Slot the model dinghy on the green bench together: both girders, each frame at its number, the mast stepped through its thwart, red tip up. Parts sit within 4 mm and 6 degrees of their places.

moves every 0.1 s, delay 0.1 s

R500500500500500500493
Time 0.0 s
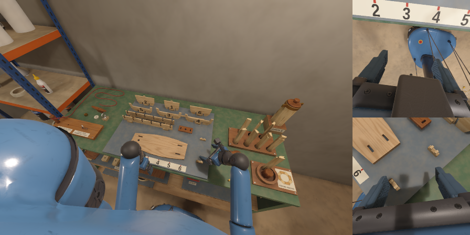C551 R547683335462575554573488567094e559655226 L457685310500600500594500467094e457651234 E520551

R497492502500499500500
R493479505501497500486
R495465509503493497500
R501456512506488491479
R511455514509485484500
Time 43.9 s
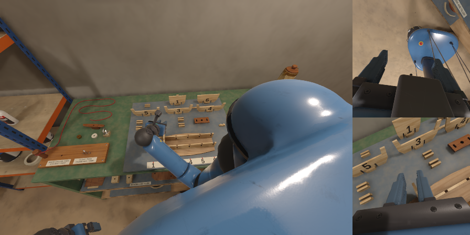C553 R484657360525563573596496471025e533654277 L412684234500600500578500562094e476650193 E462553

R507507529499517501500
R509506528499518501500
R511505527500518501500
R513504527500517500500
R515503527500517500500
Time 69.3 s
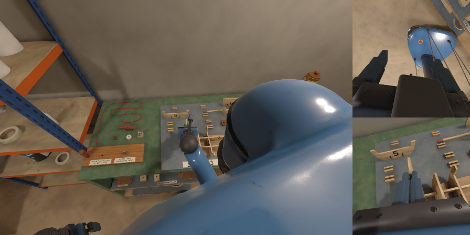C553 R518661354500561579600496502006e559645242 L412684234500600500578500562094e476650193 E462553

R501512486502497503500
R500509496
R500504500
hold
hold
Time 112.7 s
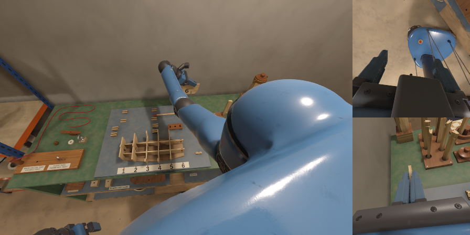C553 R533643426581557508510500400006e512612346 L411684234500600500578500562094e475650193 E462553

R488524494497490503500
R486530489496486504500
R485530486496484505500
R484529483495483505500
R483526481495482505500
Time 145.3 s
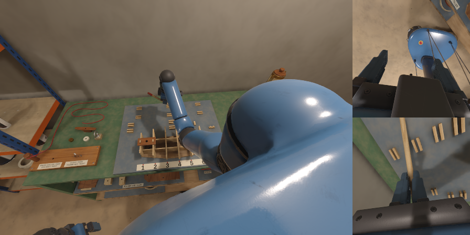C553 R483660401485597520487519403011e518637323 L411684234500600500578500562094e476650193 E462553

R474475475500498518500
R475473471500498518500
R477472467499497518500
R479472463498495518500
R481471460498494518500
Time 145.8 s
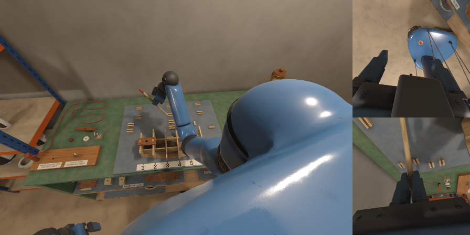C553 R469645385453586519486514402011e521642316 L411684234500600500578500562094e476650193 E462553

R483471456498494517500
R486472453497493516500
R490474451496492514500
R493477450496491513500
R495480448496490513500
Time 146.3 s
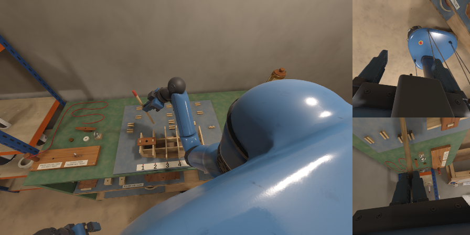C553 R462630360428569507496506400011e525647306 L411684234500600500578500562094e476650193 E462553

R498485449496490511500
R501494456497492508500
R503502466498494505500
R503511480498496503500
R502516492
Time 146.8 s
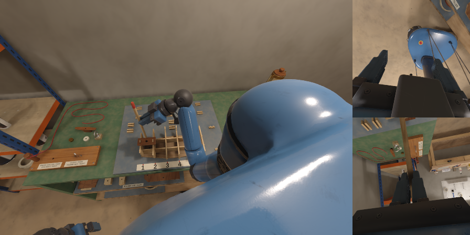C553 R462626337418557493509501400011e530652293 L411684234500600500578500562094e476650193 E462553

R501511499499499500500
hold
hold
R500500500
hold
R500501499501500500500
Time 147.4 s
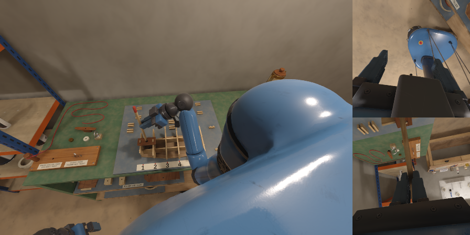C553 R462630336418557491511500401011e532652288 L411684234500600500578500562094e476650193 E462553

R500502499
R500503499501500500500
R500504500
R500505500
R501506500
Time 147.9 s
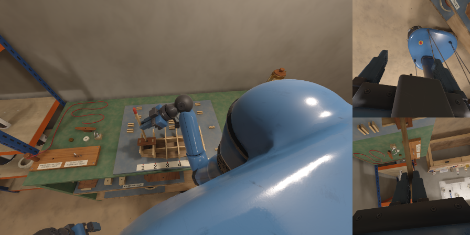C553 R462632335418557492511501401011e533653287 L411684234500600500578500562094e476650193 E462553

R501506500
R500505500
R500505500
R500504500
hold
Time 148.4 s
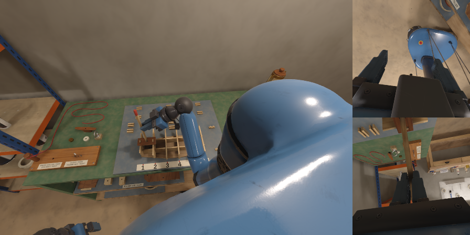C553 R463635335418557492511501401011e534653284 L411684234500600500578500562094e476650193 E462553

hold
R500511500
R500524500
R500531500
R500532500
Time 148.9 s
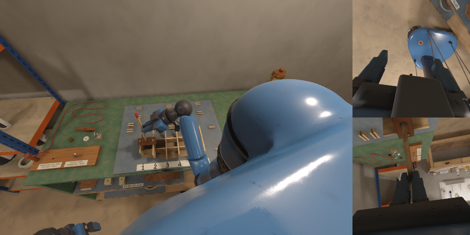C553 R462642336418557491511501401011e536654279 L411684234500600500578500562094e476650193 E462553

R501530500
R501525499
R500514500
R500504500
R500500500
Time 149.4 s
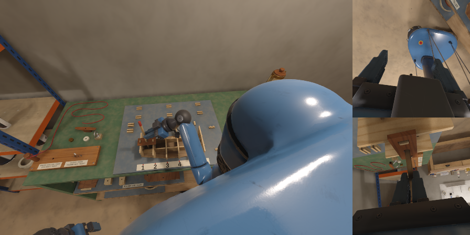C553 R462654336418557492511501401011e539654273 L411684234500600500578500562094e476650193 E462553

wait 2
R501500500
R501501500499500500500
R500503500
R500505500
R500505500
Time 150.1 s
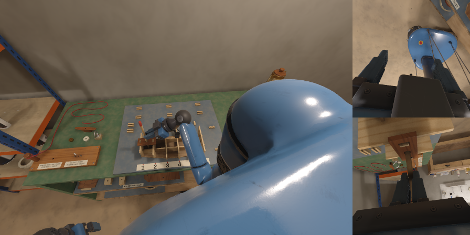C553 R463655336418557491511500401011e539654273 L411684234500600500578500562094e476650193 E462553

R500505500
R500505500
R500505500
R500504500
hold
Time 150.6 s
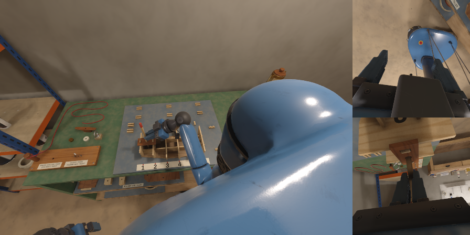C553 R463658336418557491511500401011e539654272 L411684234500600500578500562094e476650193 E462553

hold
R500500500500500500500
hold
hold
hold
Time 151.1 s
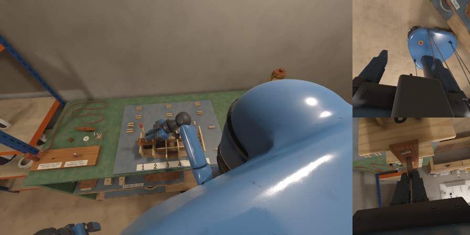C553 R463658336418557491511500401011e539654272 L411684234500600500578500562094e476650193 E462553

R500500500500500500519
hold
hold
hold
hold
hold
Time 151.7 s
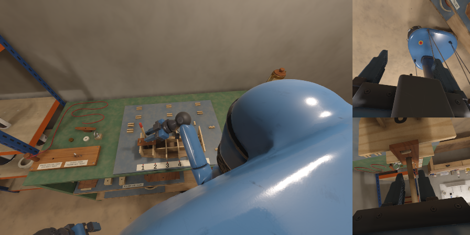C553 R463658336418557491511500401030e539654272 L411684234500600500578500562094e476650193 E462553

R501499500
R509496501500500499500
R518492501
R525487502
R529481502500500500510
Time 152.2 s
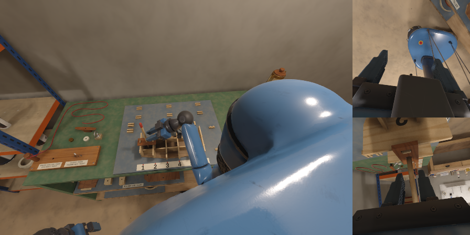C553 R467656336419557491511500401030e539654272 L411684234500600500578500562094e476650193 E462553

R529475503
R525472502500500500520
R519475502
R513481502
R507489501
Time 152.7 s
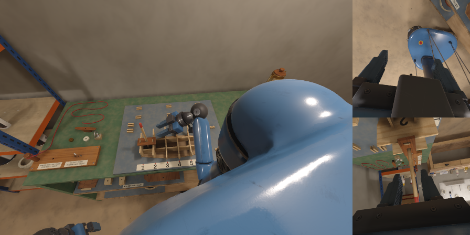C553 R480644337418557492510500401046e538654276 L411684234500600500578500562094e476650193 E462553

hold
hold
hold
hold
hold
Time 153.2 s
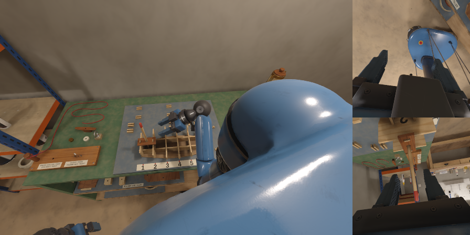C553 R482641338419557491511500401050e538654278 L411684234500600500578500562094e476650193 E462553

hold
hold
hold
hold
hold
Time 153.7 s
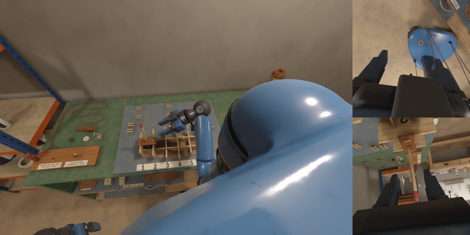C553 R482641338418557491511500401050e538654278 L411684234500600500578500562094e476650193 E462553

done
